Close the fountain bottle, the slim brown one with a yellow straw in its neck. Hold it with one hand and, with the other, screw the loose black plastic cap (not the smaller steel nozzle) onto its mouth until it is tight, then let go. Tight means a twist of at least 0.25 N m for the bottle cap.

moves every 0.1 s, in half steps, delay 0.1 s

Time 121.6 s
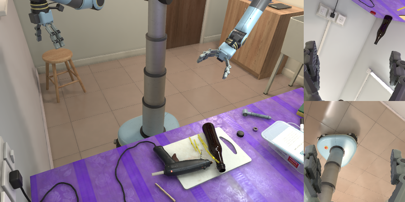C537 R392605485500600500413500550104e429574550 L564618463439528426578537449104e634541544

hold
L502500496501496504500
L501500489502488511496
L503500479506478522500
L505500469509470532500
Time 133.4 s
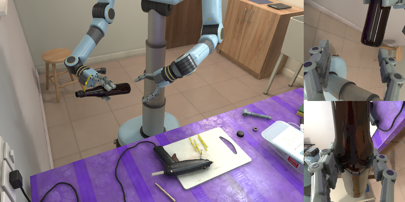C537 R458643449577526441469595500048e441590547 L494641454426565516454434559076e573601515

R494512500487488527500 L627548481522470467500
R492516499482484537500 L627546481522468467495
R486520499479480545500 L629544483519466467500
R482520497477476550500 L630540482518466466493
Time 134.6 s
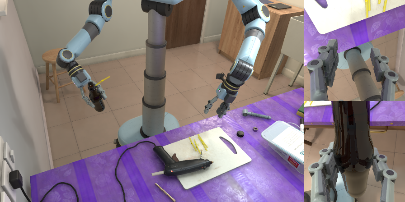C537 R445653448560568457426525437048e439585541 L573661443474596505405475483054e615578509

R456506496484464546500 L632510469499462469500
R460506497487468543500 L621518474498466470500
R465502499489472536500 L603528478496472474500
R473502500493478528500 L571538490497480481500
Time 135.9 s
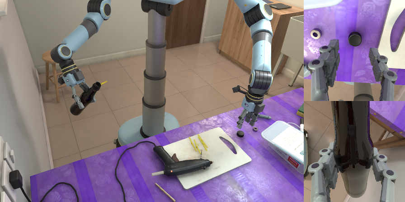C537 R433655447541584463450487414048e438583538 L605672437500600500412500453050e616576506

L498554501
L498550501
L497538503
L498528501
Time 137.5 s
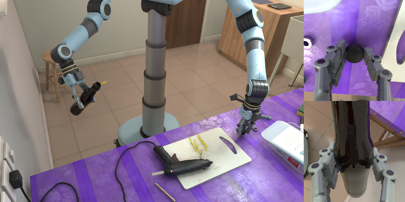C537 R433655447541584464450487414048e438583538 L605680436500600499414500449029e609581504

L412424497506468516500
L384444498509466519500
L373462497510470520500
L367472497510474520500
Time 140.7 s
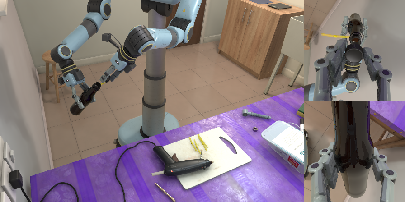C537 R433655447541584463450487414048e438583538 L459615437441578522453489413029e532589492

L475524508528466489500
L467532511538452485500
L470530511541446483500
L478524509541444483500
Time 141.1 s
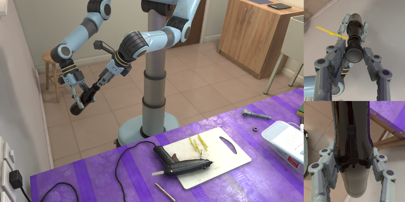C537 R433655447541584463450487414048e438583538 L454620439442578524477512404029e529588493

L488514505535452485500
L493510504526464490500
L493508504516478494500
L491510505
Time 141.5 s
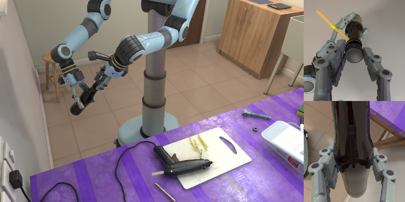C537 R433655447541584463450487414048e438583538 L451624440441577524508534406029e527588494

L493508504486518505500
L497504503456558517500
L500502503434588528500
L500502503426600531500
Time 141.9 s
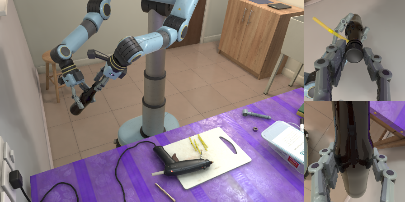C537 R433655447541584463450487414048e438583538 L450625440441578524485518403029e526588494

L500502503424600532500
L500502503424602532500
L500502503424602532500
L500502503424602532500
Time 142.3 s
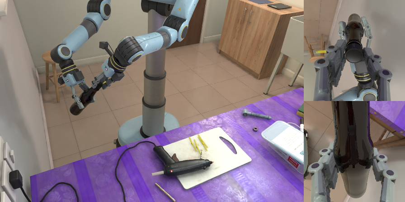C537 R433655447541584463450487414048e438583538 L450625440441577523429465439029e526588494

L500502503424602532500
L500502503424602532500
L500502503424602532500
L500504503426602531500
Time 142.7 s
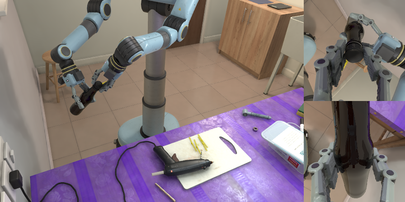C537 R433655447541584463450487414048e438583538 L450625440441577523425437520029e526588494

L500504503426602531500
L500504503424602532500
L500502503424602532500
L500502503424602532500
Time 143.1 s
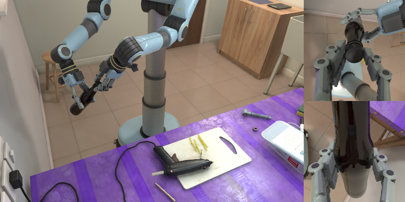C537 R433655447541584464450487414048e438583538 L450625440441577523476456586029e526588494

L500504503424602532500
L500504503424602532500
L501504502426602531500
L501504502426602531500
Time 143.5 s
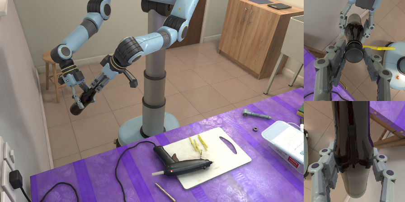C537 R433655447541584464450487414048e438583538 L450625440441577523545507589029e526588494

L501504502424602532500
L500504503424602532500
L500504503424602532500
L498502501423602530500
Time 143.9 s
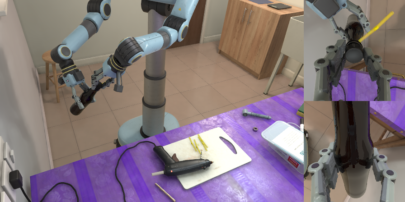C537 R433655447541584464450487414048e438582538 L450625440441577524580553526029e526588494

L498504501439580524500
L498502501467544513500
hold
hold
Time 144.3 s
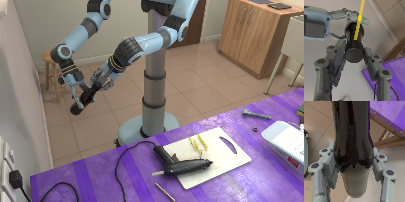C537 R433655447541584463450487414048e438582538 L450625440441577523572564471029e526588494

hold
L500498500500500500500
hold
hold
hold
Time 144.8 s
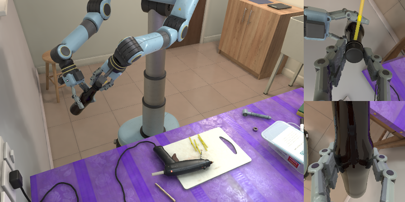C537 R433655447541584463450487414048e438582538 L450625440441577523572564471029e526588494

L500498500
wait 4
L500500500500500500510
hold
hold
hold
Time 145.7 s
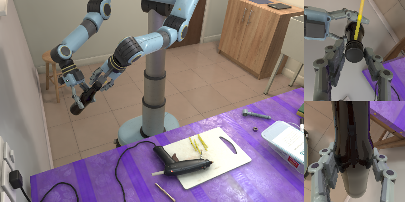C537 R433655447541584463450487414048e438583538 L450625440441577524572564471039e526588494

L501500502515480492500
L501504504542444481500
L501504504564416473500
L500502503571404469500
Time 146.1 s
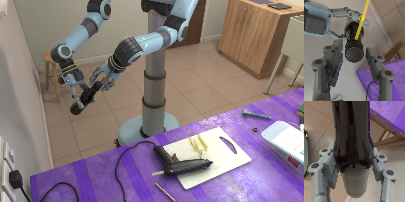C537 R433655447541584463450487414048e438583538 L450625440441577523578562491040e526588494

L500498500573402468500
L501498502573400468500
L503498500574400469500
L501498502574402469500
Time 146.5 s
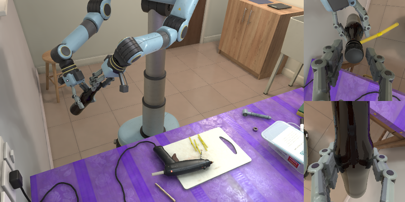C537 R433655447541584463450487414048e438583538 L450625440442578523567530568040e526588494

L500498500574402469500
L500498500574402469500
L501498502574400469500
L501498502574400467500
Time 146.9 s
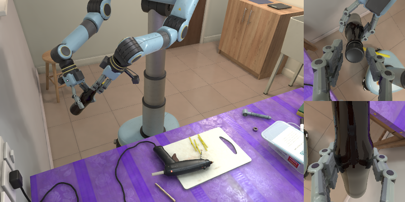C537 R433655447541584463450487414048e438583538 L450625440441577524508477597040e526588494

L501500502574402467500
L498500501574402469500
L500500500574400469500
L500498500574400469500
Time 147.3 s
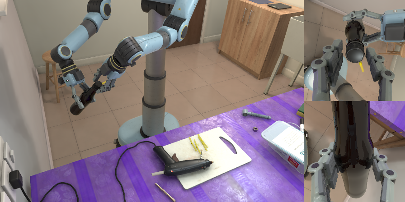C537 R433655447541584463450487414048e438583538 L450625440442578524443440556040e526588494

L501498502573402468500
L501498502573402468500
L500500500574402469500
L500498500574400469500
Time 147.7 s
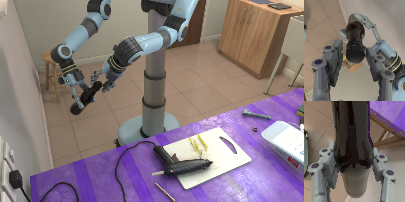C537 R433655447541584463450487414048e438583538 L450625440442578524419447475040e526588494

L500500500558420475482
L501498502531458486500
hold
hold
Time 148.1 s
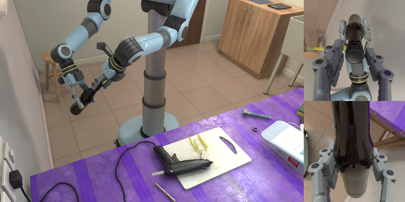C537 R433655447541584463450487414048e438583538 L450625440441578524442480421032e526588494

L501500502500500500500
hold
L500500503485520508500
L498498501459554517500
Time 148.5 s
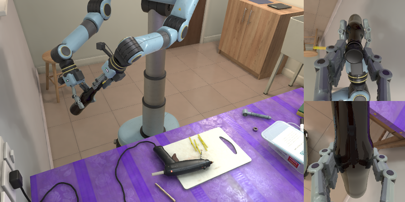C537 R433655447541584463450487414048e438583538 L450625440441577524442480421030e526588494

L500500500437582526500
L501498502430594529500
L501500502430596529500
L501500502430596529500
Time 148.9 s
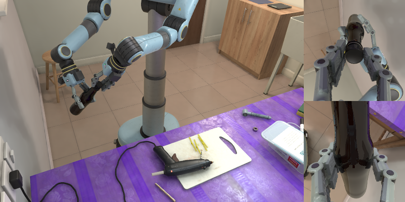C537 R433655447541584463450487414048e439583538 L450625440441578523420449468030e526588494

L500500503430596529500
L501500502429596531500
L501500502429596531500
L501500502430596529500
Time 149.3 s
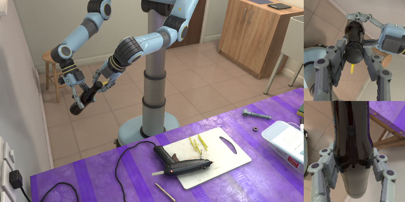C537 R433655447541584463450487414048e439583538 L450625440441578523437438548030e526588494

L501498502430596529500
L498498501430596529500
R498498501500500500500 L498500501430596529500
L500500503430596529500
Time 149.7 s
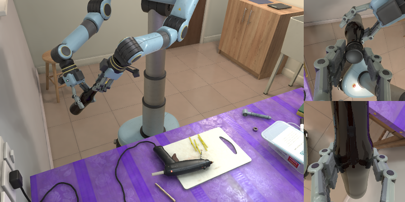C537 R433655447540584464450487414047e439583538 L450625440441578523497469595030e526588494

L501500502430596529500
L501500502430596529500
L501500502430596529500
L501500502430596529500
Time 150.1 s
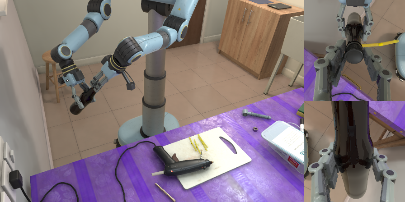C537 R433655447540584464450487415048e438583538 L450625440441578523558521579030e526588495

L501500502434592528500
L501500502440582523500
L501500502449570518500
R501498502 L501500502458558516500
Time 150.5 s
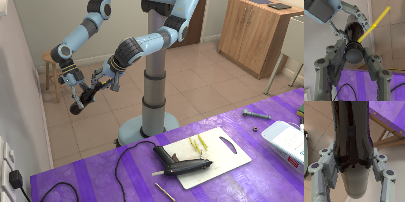C537 R433655447540584463449487415048e439583538 L450625440440577523580558516030e526588495

L500498500468544512500
L502500499480526507500
L500500500489514502500
L501500502493508501500
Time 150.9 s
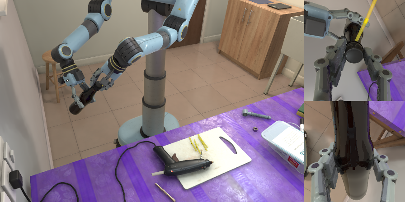C537 R433655447540584462449486415047e439583538 L450625440441577524574563479029e526588494

L501500502493508501500
L501500502494508502500
L500500500494508502500
hold
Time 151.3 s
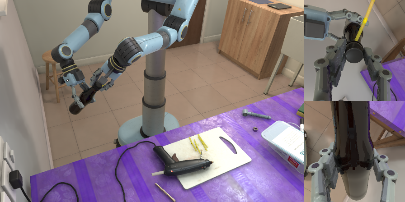C537 R433655447540584462449486415047e439583539 L450625441441577524572564473029e526588494

hold
hold
L501500502497502500516
hold
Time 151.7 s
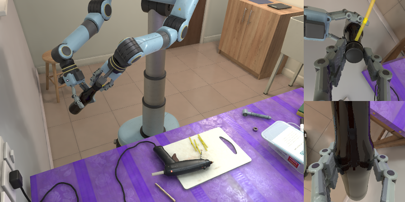C537 R433655447540584462449486415047e439583539 L450625440441577524572564472029e526588494

hold
hold
hold
hold
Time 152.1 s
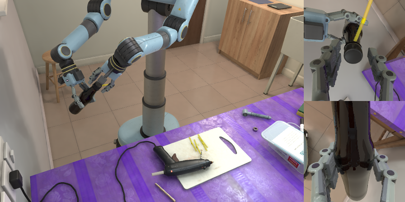C537 R433655447541584464450487414047e439583538 L450626440441577523572563470046e526588494

L504492499503496497500
L513480494510488496500
L525468489517476493500
L533462487526466490500
R506500500502504496500 L538462488536454487507
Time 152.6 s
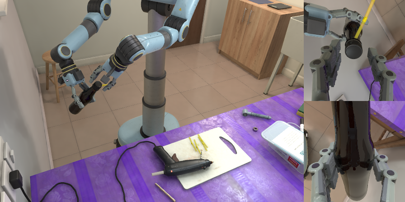C537 R433655447541584464450487414047e439583538 L452622439441578523575563480046e528588493

R514498501504510489500 L542468490546442486500
R527498503506520476500 L541480496552436486512
R538496504511530464500 L543494500555434487500
R546494504514538453500 L544504504558434487507
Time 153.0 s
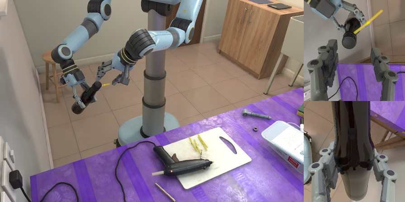C537 R435655447544581463444493418047e439583538 L460616437439576524579555527059e534590492

R551488503518544444500 L545512509560436490500
R552486505522546441500 L546518513562438491507
R551480506525544438500 L548524519562440491500
R545478506527542437500 L548524522563440493507
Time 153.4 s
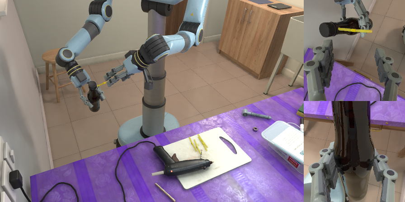C537 R445653448559568457425526439047e440585541 L469618439433570525558528576071e545593493

R539476505527540434500 L548526524566442493500
R535474504530538434500 L548524527566444493500
R530472503530536434500 L546524529568446493500
R524472503528532438500 L545524530568448493500
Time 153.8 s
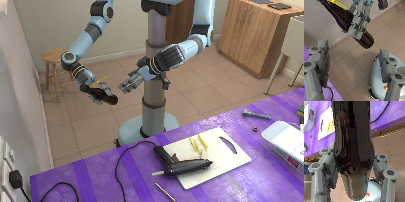C537 R454649449572548450434568470047e440588544 L478623444426562526523486596078e558597499

R520474504526526442500 L540526531568450493500
R513476502521520455500 L523532536568452493500
R507484502516514467500 L497542542564456494500
R503492503510508481500 L463550543550466496500
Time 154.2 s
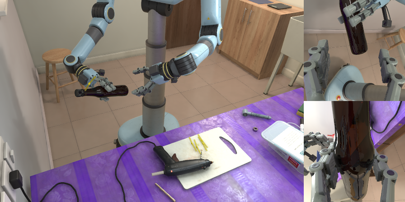C537 R458643449577529443462592496047e441590547 L486629450419552526489443581078e570599506

L429554541527482498500
R500498500 L414550533
L420542527
L442530519
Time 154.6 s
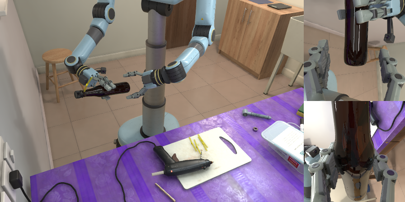C537 R458642449577525441470595502047e441590548 L474639458415547525477425562078e560601513

L462520515
L478512509499502498467
L490504504
hold
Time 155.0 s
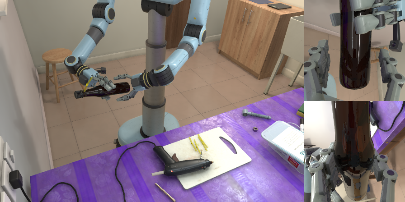C537 R458642449577525441470595501047e441590547 L465644460416548525477426563077e552601515

hold
L501500502
hold
hold
